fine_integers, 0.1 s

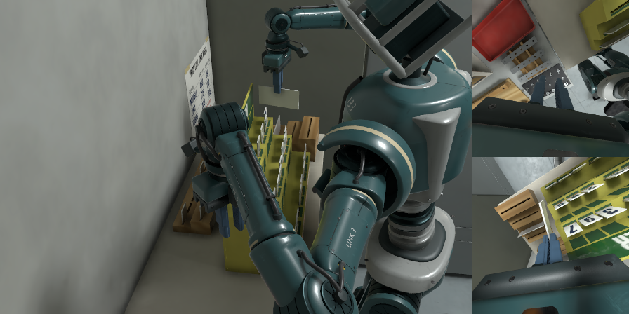R 452 -276 279, 0 0 -100, -9 100 0, 2. L 221 383 350, 0 0 -100, -43 -90 0, 20. Base. Camera -130 909 922, 44 -70 -56, -86 -50 -6
45205,-27567,27924,1480,-31374,-29,174,22140,38259,34973,-30635,6952,18,1974,0,0,0

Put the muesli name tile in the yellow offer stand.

43114,-24300,30200,-2889,-31201,-3,0,22148,38251,34982,-30635,6951,13,1974,4,-18,1
